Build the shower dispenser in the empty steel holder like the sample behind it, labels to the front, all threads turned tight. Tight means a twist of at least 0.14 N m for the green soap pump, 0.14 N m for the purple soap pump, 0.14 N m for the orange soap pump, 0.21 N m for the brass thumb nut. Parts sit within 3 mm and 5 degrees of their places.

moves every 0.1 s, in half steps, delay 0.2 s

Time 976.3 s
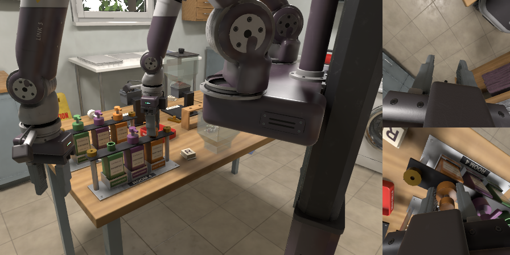C524 R472599456500600500485500401035e502478457 L431595367500600500600500494041e461474371

R502500502500596500500
R502498502500608500500
R504498500502614500500
R504498500502618500500
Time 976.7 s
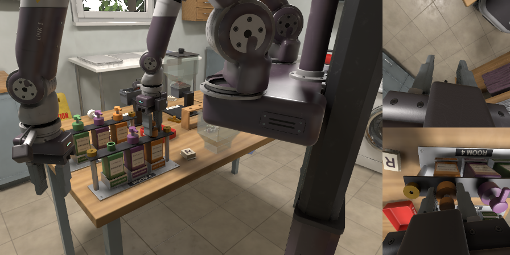C524 R472599456500600500442500419035e502479457 L431595367500600500600500494041e461474371

R504500502500616500500
R504500502500616498500
R504500502500616498500
R504498502500614498500
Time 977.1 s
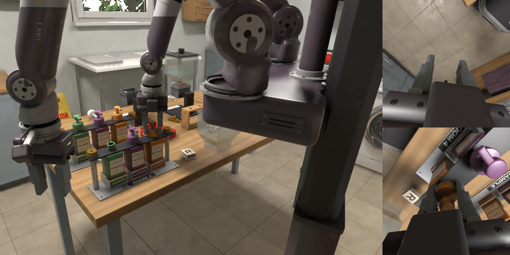C524 R472599456499600500400499498035e502478457 L431595367500600500600500494041e461474371

R504498502500618498500
R504500500500616498500
R504500500500616500500
R504500500500614500500
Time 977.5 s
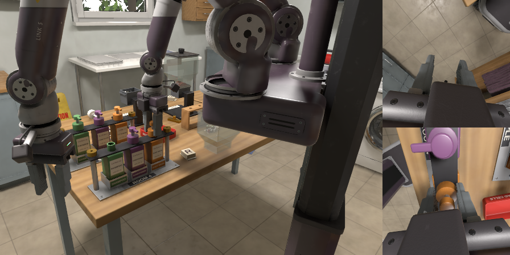C524 R472599456500600500432500573035e502479457 L431595367500600500600500494041e461474371

R504500500498616500500
R504500500498618500500
R504500500498616500500
R504500500498614500500
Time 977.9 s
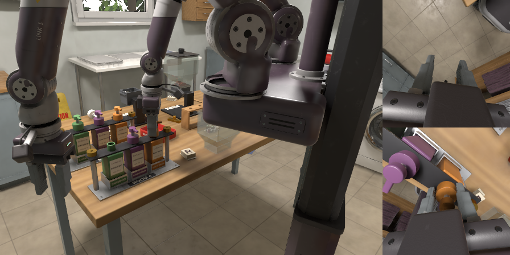C524 R472599456499600501508499600035e502479457 L431595367500600500600500494041e461474371

R504500500498616500500
R504500500498602500500
R502500500498580500500
R502500500500554500500
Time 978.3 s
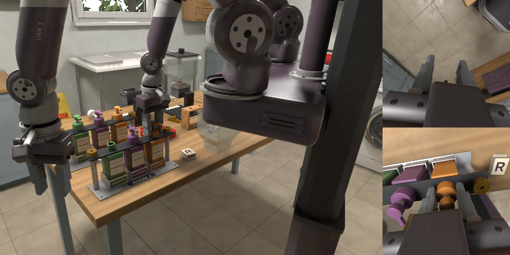C524 R472600456499600500579500562035e502479457 L431595367500600500600500494041e461474371

R504500500500538498500
R504500500500526500500
R504500500500518500500
R504500500500512500500
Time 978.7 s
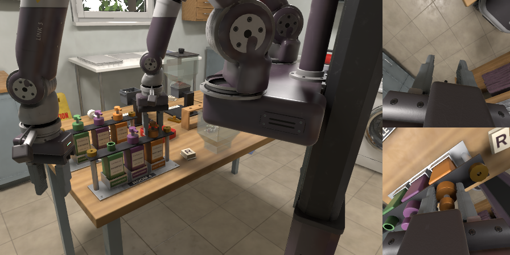C524 R472600456500600500595500530035e501479457 L431595367500600500600500494041e461474371

hold
hold
R504498502500502500515
hold
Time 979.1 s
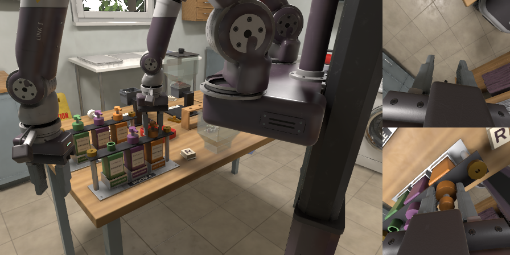C524 R472600456500600500597500524035e502479457 L431595367500600500600500494041e461474371

hold
R502498500
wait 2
R502488500
R502472502
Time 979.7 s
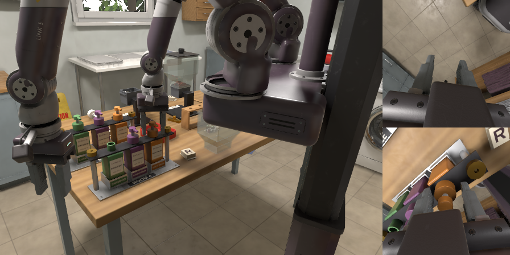C524 R472600456500600500597500523050e502479457 L431595367500600500600500494041e461474371

R504446504
R508428510500498500500
R522422542500490500500
R538428578500482498504
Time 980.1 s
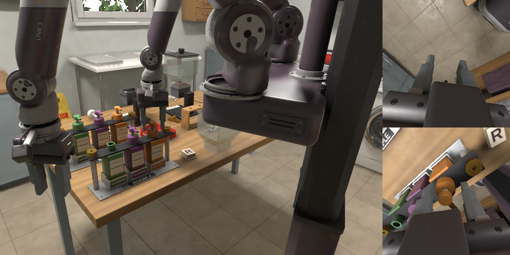C524 R472594456499600500597500523050e504474457 L431596367500600500600500494041e461474371

R551444606500476498500
R557460618500472500505
R561472622500472500500
R561476624502472498500
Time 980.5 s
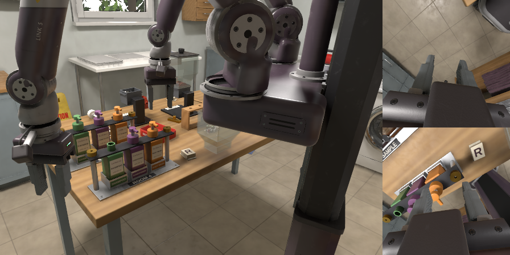C524 R479580469499600500594500534054e513462466 L431595367500600501600500494041e461474371

R561480622502472498500
R561482624502472498505
R561482624502472500500
R561482622502472500500
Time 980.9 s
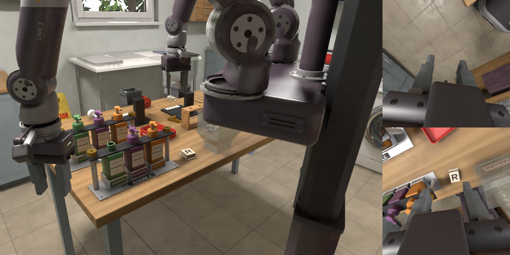C524 R490575494499600499585501552056e522456481 L431595367500600500600500495041e461474371

R561482624502470500500
R561482622502472498504
R561482624504472498500
R561484624504472498500
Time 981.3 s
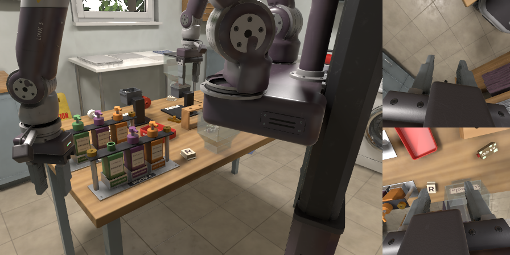C524 R502571519499600499573502568061e531455494 L431595367500600500600500495041e461474371

R561486624502470498500
R561492624502472500504
R561506622502472500500
R557528614504474500500
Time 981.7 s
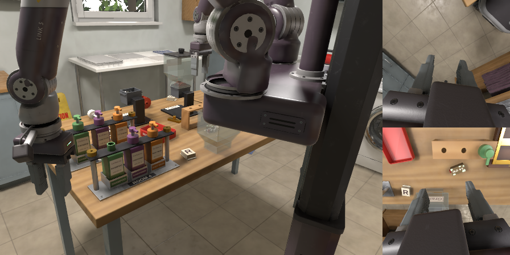C524 R514568544500600499557501582065e539458506 L431595367500600500600500494041e461474371

R540566578504482498500
R522600542502490498500
R508606514
R504592502
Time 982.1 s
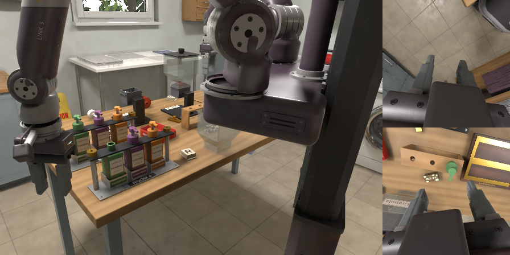C524 R524571564499600499544501590069e543468520 L432595367500600500600500494041e461474371

R502564498
R504540498
R502518498
hold
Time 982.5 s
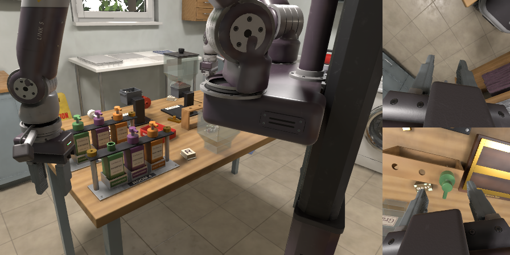C524 R526593567500600499541501591069e541481526 L431595367500600500600500494041e461474371

hold
hold
hold
hold
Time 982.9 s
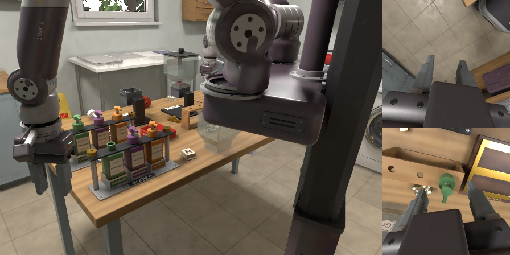C524 R526595567500600500541500591069e541483527 L431595367500600500600500494041e461474371

R502498496
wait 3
R502500498
R506506498
R508508498500502500500
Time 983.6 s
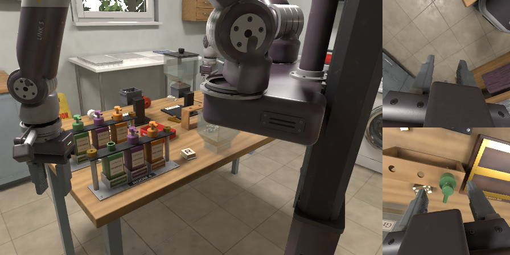C524 R526595567500600500541500591069e541483527 L431595367500600500600500494041e461474371

R506510500
R506510500502502500480
R504510500
R502508498
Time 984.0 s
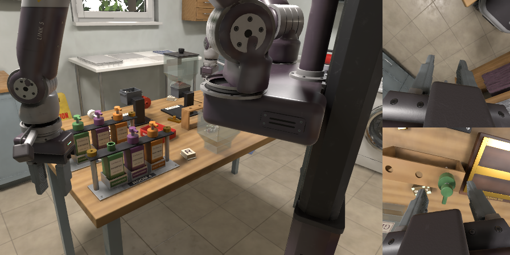C524 R527597567500600500542500591069e541484527 L431595367500600500600500494041e461474371

R502508498
R502510498
R502510498
R500510498
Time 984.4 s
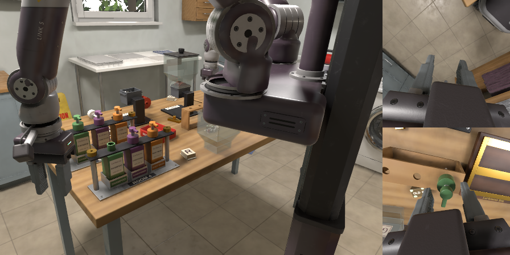C524 R527600567500600500542500591049e541486528 L431595367500600500600500494041e461474371

R500510500
R502510500
R502510500
R502510498
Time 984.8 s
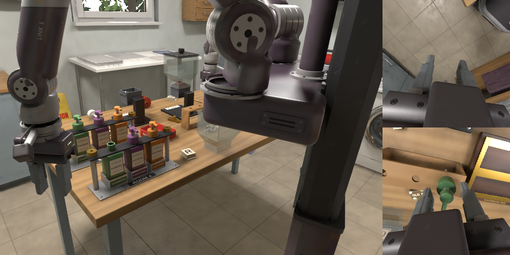C524 R527602567500600500542500591049e541488529 L431595367500600500600500494041e461474371

R502510498
R502510498
R502510498
R500510498
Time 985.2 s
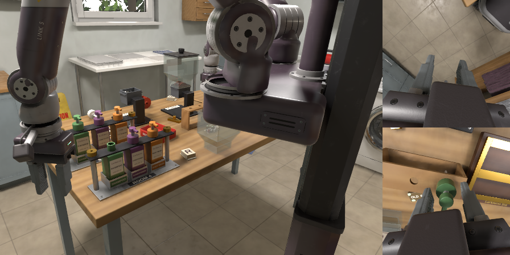C524 R527604567500600500542500591049e541490529 L431595367500600500600500494041e461474371

R500510498
R502506500
R502502500
hold
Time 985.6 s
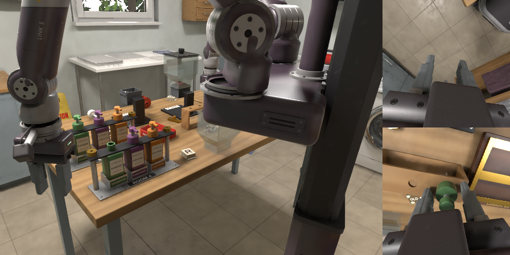C524 R527607567500600500542500591049e540492530 L431595367500600500600500494041e461474371

R502498498500500502481
hold
R502498498
hold
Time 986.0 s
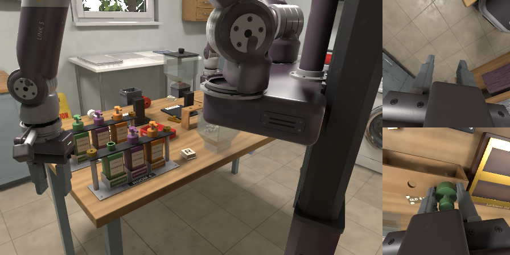C524 R527607567500600500542500591035e541492530 L431595367500600500600500494041e461474371

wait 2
R500488498
R500474498
R502454498
R502436498
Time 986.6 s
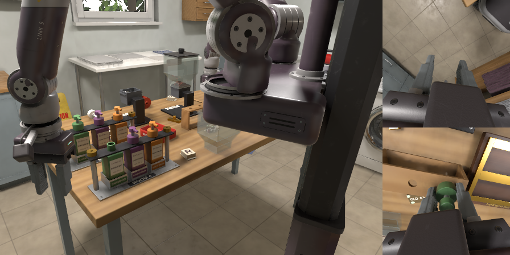C524 R527606567499600500542500591035e541492530 L431595367500600500600500494041e461474371

R502412498
R502394498
R500380496
R494378486
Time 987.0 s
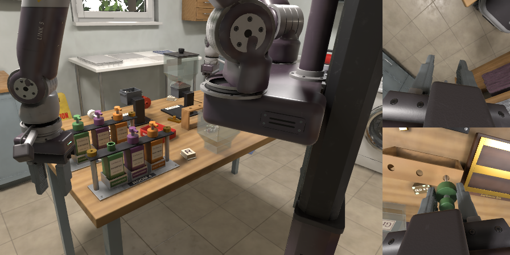C524 R527591567499600501542500591035e542482526 L431595367500600500600500494041e461474371

R476398454
R458424420
R445448396
R441466388
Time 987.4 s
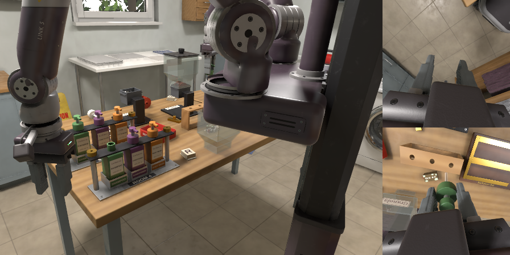C524 R524569561500600501542499591035e544465517 L432595367500600500600500495041e461474371

R441478386
R441484386496500500500
R439486386
R437488386
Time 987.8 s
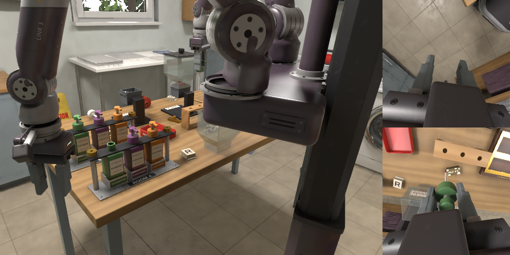C524 R511563539500600501542499591035e539454502 L431595367500600500600500494041e461474371

R439488386
R439488382
R439486382
R439488384
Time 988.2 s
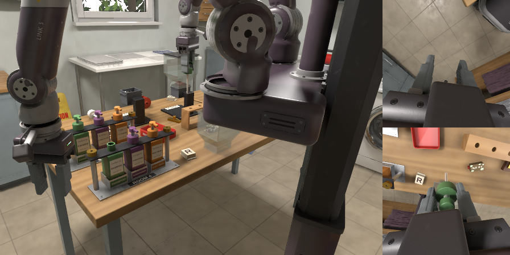C524 R498560516500600501542499591035e534450489 L431595367500600500600500494041e461474371

R439488384
R439488386
R439488386
R439488384
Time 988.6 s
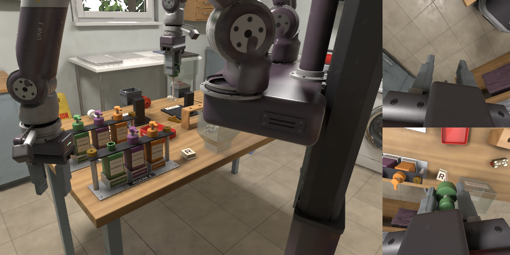C524 R485558492500600501542499591035e529449477 L431595367500600500600500494041e461474371

R439488386
R439488384
R439488386
R439492386498500500500
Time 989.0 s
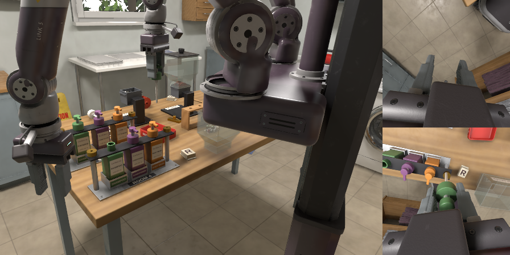C524 R472555469500600501542499591035e523450466 L431595367500600500600500494041e461474371

R437496386
R435506388
R435526400
R439546414
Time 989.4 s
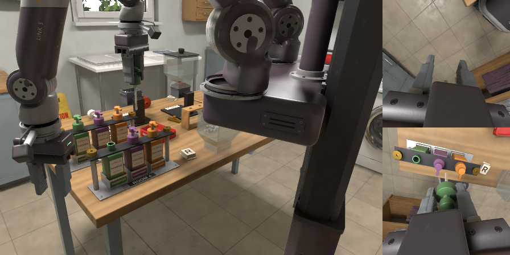C524 R458554446501600501542499591035e515455455 L431595367500600500600500494041e461474371

R452560446
R466566474
R480554492
R490534496
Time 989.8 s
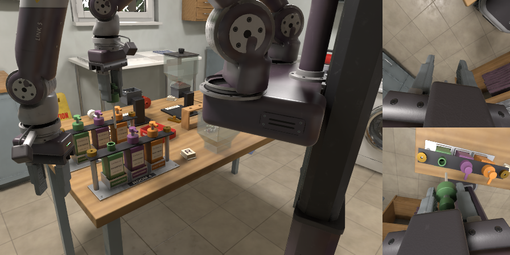C524 R446564431501600501542499591035e504468445 L431596367500600500600500494041e461474371

R498516498
hold
hold
hold
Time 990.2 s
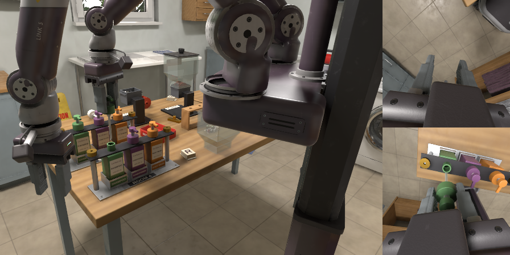C524 R444571430500600500543500591035e501475444 L431595367500600500600500494041e461474371

R502498502
hold
R502502504500498500500
R500510506500496500500
R498526506
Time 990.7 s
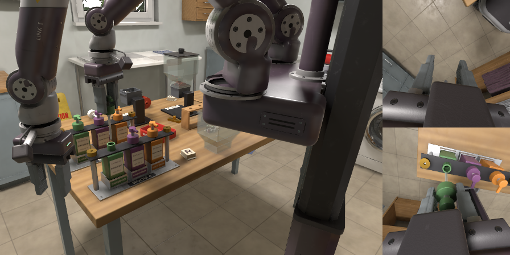C524 R444571430500600500542500591035e500475444 L431595367500600500600500495041e461474371

R498544504
R502556504
R502558502
R502558502
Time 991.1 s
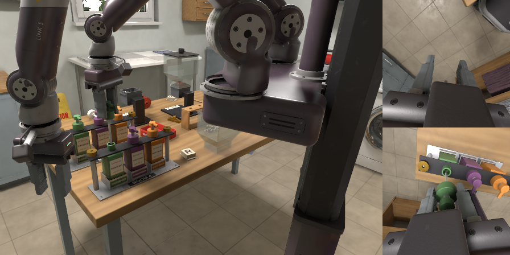C524 R443576431501600500541499591035e498479444 L431595367500600500600500494041e461474371

R502558502
R504550502
R504536500
R504522500
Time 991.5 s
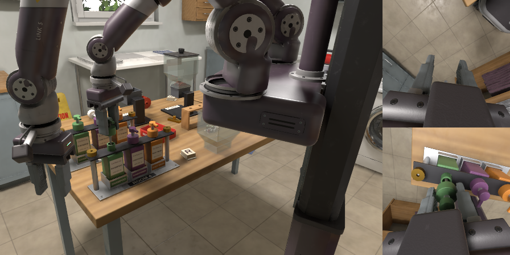C524 R443589431501600500541500591035e495488444 L431595367500600500600500494041e461474371

hold
hold
hold
hold
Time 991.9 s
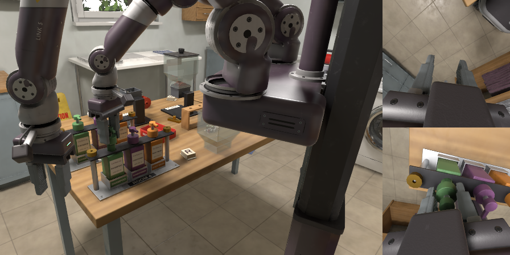C524 R443595431500600500541500591035e494492443 L431595367500600500600500494041e461474371

R502498502
hold
R504498504
hold
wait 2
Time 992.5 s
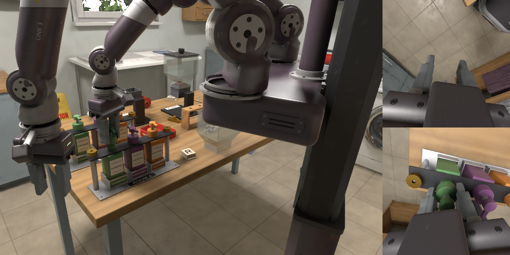C524 R443595432500600500541500591035e494491444 L431595367500600500600500494041e461474371

R502500500
R502504498
R502508498
R502508498
R502508498
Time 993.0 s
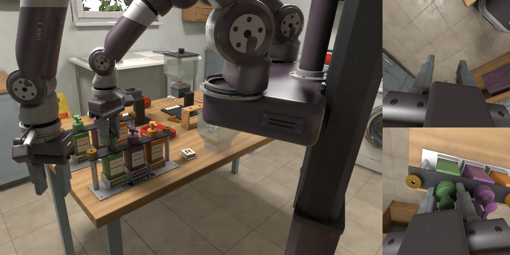C524 R443596431500600500541500591035e494492443 L431595367500600500600500494041e461474371

R504510500
R504510500
R504508502
R502502500
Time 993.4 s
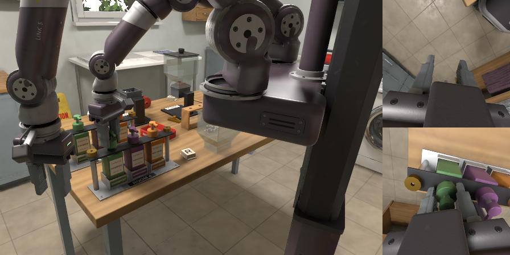C524 R443598431500600500541500591035e494494443 L431595367500600500600500494041e461474371

R502498500
hold
hold
hold
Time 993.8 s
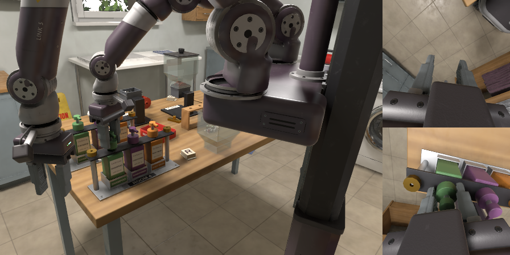C524 R443598431500600500541500591035e494495443 L431595367500600500600500494041e461474371

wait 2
R502498500500526500500
R502498500500558500500
R502500500500586502500
R502500500500604502500
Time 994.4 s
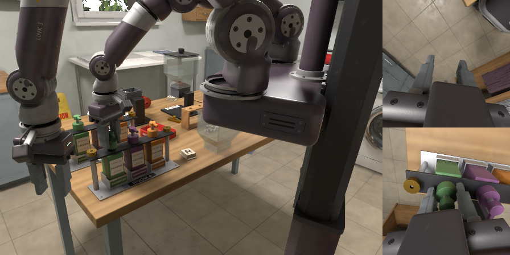C524 R443598431500600500547500588035e494494443 L431595367500600500600500494041e461474371

R500500500500612500500
R500500500498612500500
R500500500500612500500
R500500500500612500500
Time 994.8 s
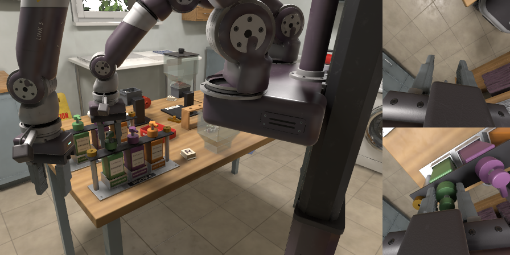C524 R444598431500600500596500528035e494495443 L431595367500600500600500494041e461474371

R500500500500612502500
R500500500500612502500
R500500500500612500500
R500500502500606500500
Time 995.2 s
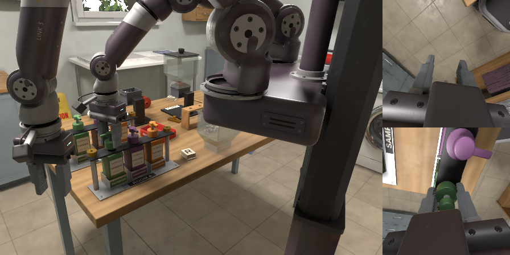C524 R444598431500600500587500450035e494495443 L431595367500600500600500494041e461474371

R500500502500570502500
hold
hold
hold
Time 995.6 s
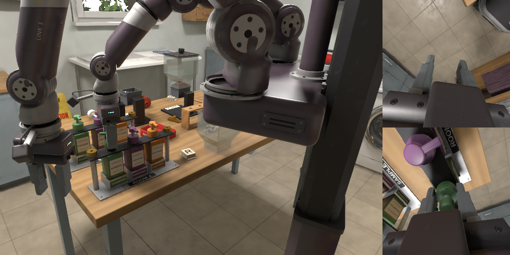C524 R444599431500600500543500410035e494495443 L431595367500600500600500494041e461474371

R502498500500500500500
hold
hold
hold
R502498502500500500531
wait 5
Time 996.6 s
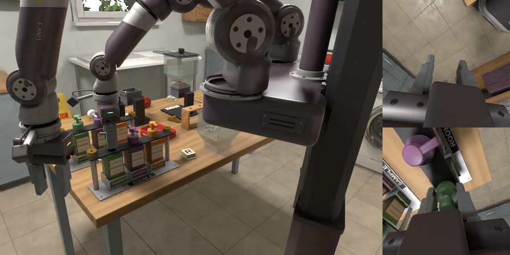C524 R444599431500600500542500409035e494494443 L431595367500600500600500495041e461474371

R504498500500488500509
R502494500500462502500
R502492500500434502500
R502492500500408500500
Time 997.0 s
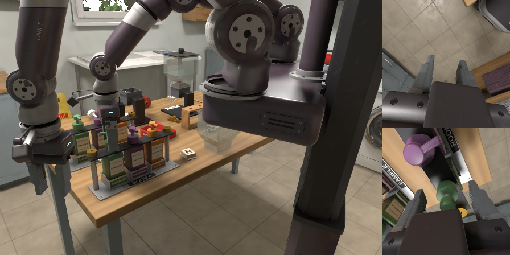C524 R443599431500600500545500411075e494494443 L431595367500600500600500494041e461474371

R502494500500390500500
R502496500500382500500
R504498500500380500500
R504498500500380500500
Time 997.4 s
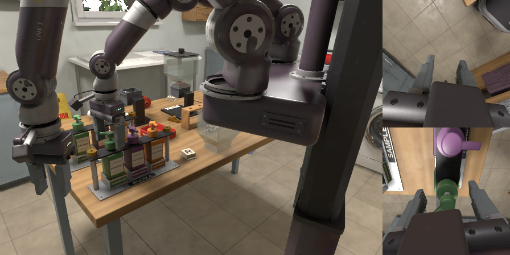C524 R443597431500600500588500453075e494494443 L431595367500600500600500494041e461474371

R502498502498378500500
R502498502498380500500
R502498502500380500500
R504498500500378502500
